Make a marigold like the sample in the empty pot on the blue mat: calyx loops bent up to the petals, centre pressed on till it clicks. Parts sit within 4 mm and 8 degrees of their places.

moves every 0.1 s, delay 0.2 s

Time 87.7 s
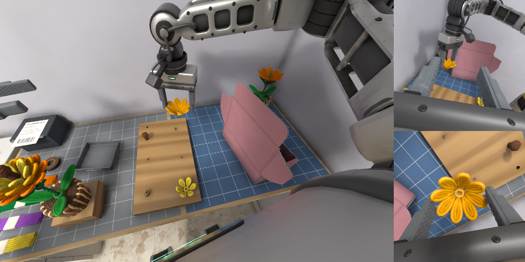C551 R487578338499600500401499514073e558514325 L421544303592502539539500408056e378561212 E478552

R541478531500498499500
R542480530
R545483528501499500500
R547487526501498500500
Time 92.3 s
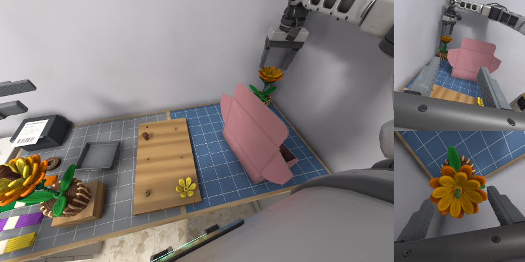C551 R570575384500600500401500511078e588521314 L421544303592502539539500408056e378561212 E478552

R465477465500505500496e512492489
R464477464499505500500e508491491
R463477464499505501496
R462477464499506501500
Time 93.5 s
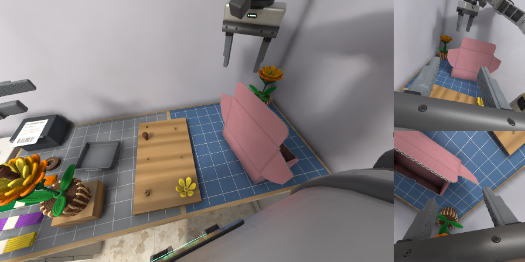C551 R522553336500600501407500538066e589508311 L421543303592502539539500408056e378561212 E478552

R474532462499502500500
R477536464
R480538465500499501500
R481539465500498501500e479506512
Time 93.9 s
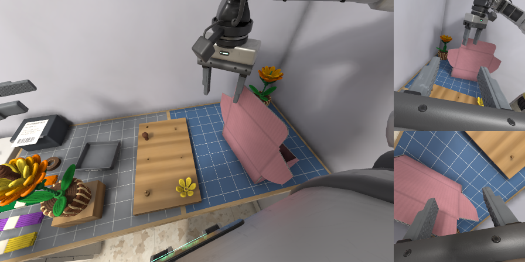C551 R512564322501600500409500541066e584508314 L421544303592502539539500408056e378561212 E478552

R481539465499497500500e473507514
R481539465499497500500e468510515
R481539465500497501500e463511514
R481538464500497501500
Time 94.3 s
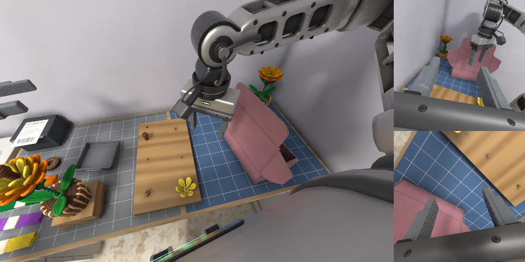C551 R503581307501600500408501538066e574511320 L421544303592502539539500408056e378561212 E478552

R480536464500497500500
R479535465500498500500
R481529471
R486520479
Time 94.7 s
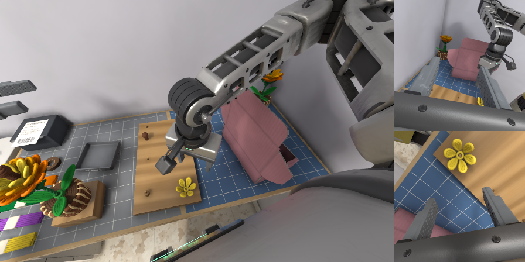C551 R493599289501600500406500534066e550520326 L421544303592502539539500408056e378561212 E478552

R491511489
R496505496
hold
hold
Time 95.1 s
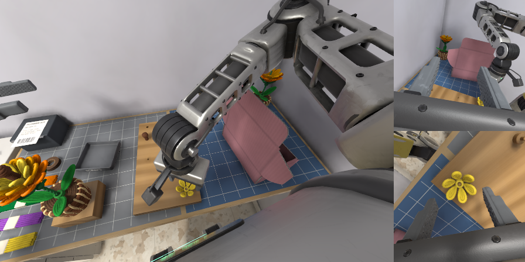C551 R489605283500600500406500534066e541525326 L421544303592502539539500408056e378561212 E478552

hold
R501504500
R501509500
R500516500
R500520500500500500496
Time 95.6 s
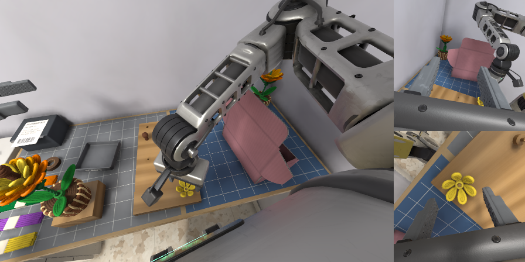C551 R489606283500600500406500534066e541525326 L421544303592502539539500408056e378561212 E478552

R500518500
R500512500
R500506500500499500496
hold
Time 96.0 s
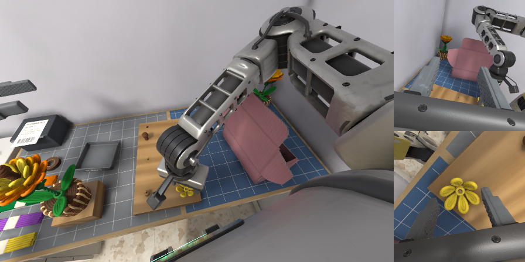C551 R489613283500600500406500534062e540530326 L421544303592502539539500408056e378561212 E478552

hold
R500499500500500500496
hold
R500500500500500500496
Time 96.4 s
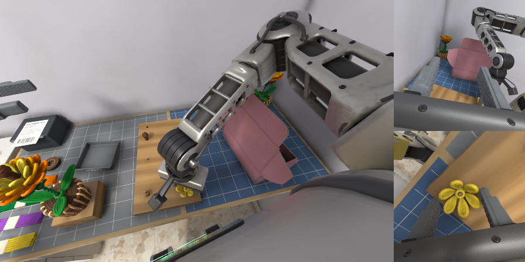C551 R489614283500600500406500533055e540531326 L421544303592502539539500408056e378561212 E478552

hold
R500499500500501500496
R500492500
R500483501500500500505e503485500 Le500501500
R502470504
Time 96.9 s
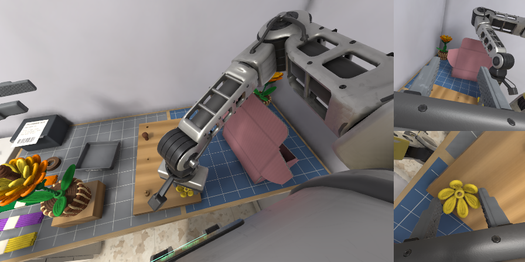C551 R489614283500600500406500534054e540530326 L421544303592502539539500408056e378561212 E478552

R504461509500499500500
R509461522500498500500
R514465533500497500500
R515468540500496500500
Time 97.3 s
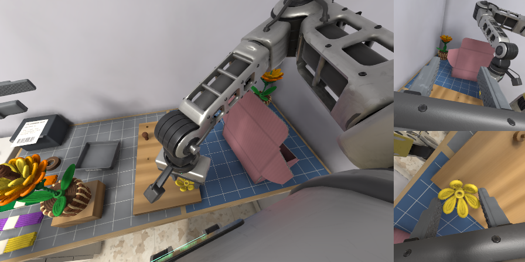C551 R491600286500600500405500533054e548519326 L421543303592502539539500408056e378561212 E478552

R514470543500496500500
R513470543500496499500
R512470543500496499500
R511471544500496500500
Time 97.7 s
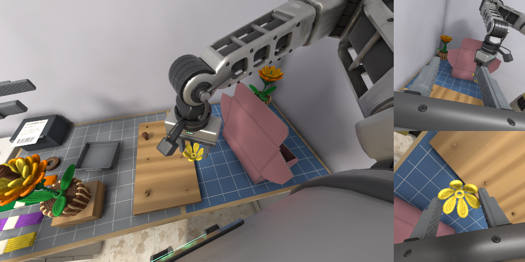C551 R496588301499600500404500528054e562514324 L421543303592502539539500408056e378561212 E478552

R510471545500496500500e517491492
R511473545501496500500
R512475545501497500500
R515479547500497499500
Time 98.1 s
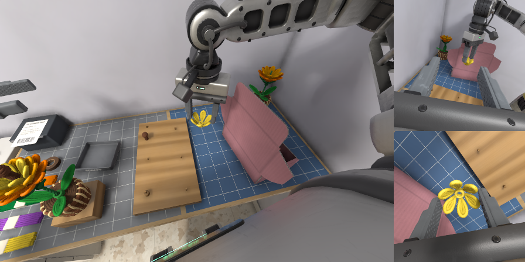C551 R502573322500600499402500522054e574510319 L421543303592502539539500408056e378561212 E478552

R519483547500497499500
R525489546
R530494544501498500500
R535499541e512503495
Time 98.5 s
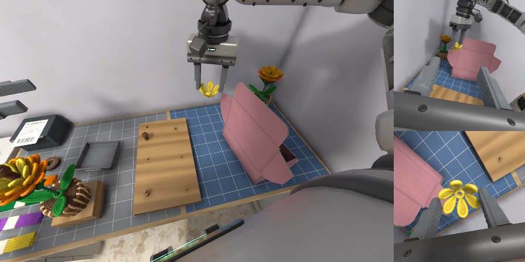C551 R509565342500600499402500518054e578511318 L421543303592502539539500408056e378561212 E478552

R537502538501498500500e512503495
R539504536
R541506535500498500500
R542507534
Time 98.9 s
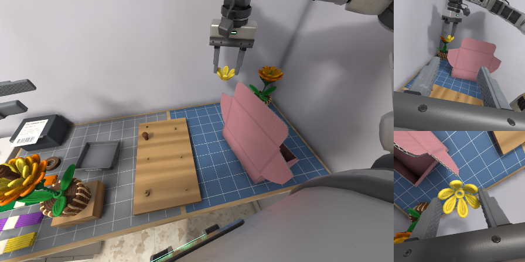C551 R524564360500600500401500515054e583513316 L421543303592502539539500408056e378561212 E478552

R542506533500498499500
R541507532501497499500
R538506530
R529505523501498500500
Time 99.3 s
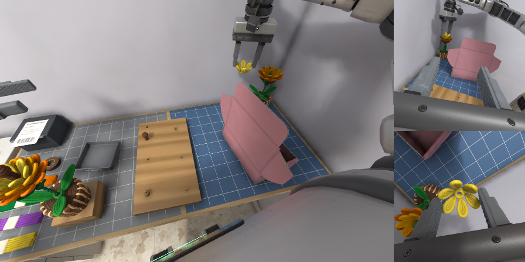C551 R543567374500600499401500513054e584516316 L421544303592502539539500408056e378561212 E478552

R518503515
R508501507
R502500503
hold
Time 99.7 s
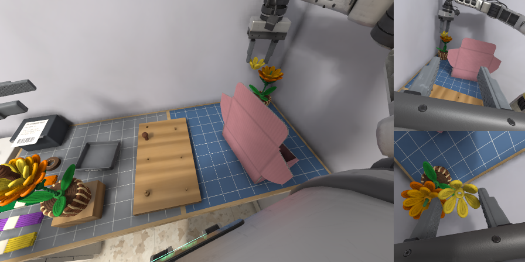C551 R553569383500600500401500510054e583518317 L421544303592502539539500408056e378561212 E478552

hold
R504501500
R511501501
R520503503
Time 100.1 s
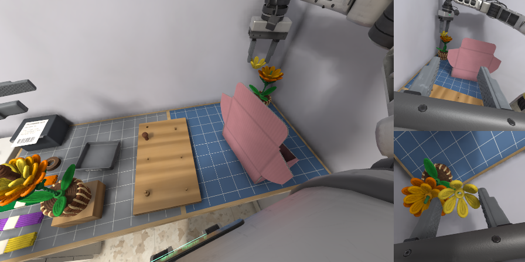C551 R554569383500600500401500510054e583518317 L421544303592502539539500408056e378561212 E478552

R527504504
R530504504
R529503504
R522503503500500499500e502498499
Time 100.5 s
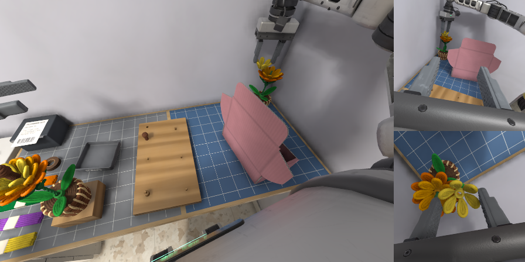C551 R562570384500600500401500510054e585519316 L421544303592502539539500408056e378561212 E478552

R515503502
R507504501
R503508500
R501512500
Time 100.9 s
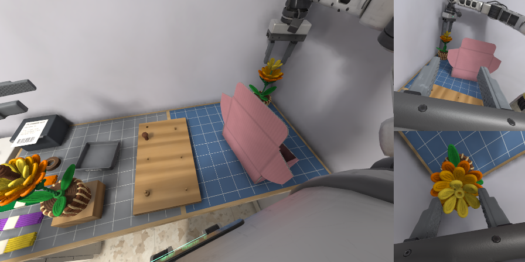C551 R571571386500600500401500510054e586519315 L421544303592502539539500408056e378561212 E478552

R500514499
R500513499
R500509500
R500505500
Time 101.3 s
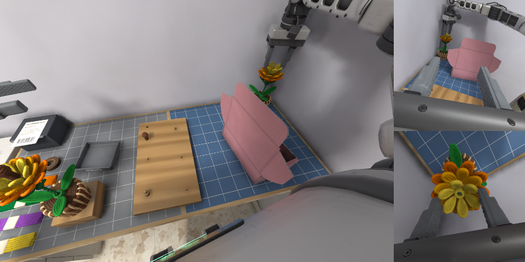C551 R572576386501600500401501510054e587520315 L421543303592502539539500408056e378561212 E478552

hold
hold
hold
R500500500500500500510
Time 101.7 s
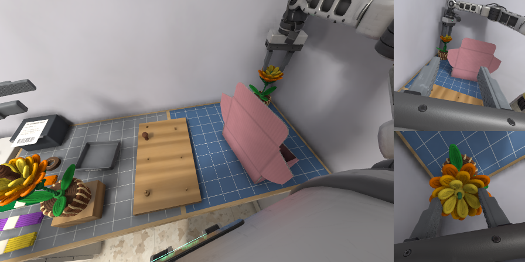C551 R572579386501600500401501510054e587521315 L421543303592502539539500408056e378561212 E478552

R500500500500500500506
hold
hold
R500495500
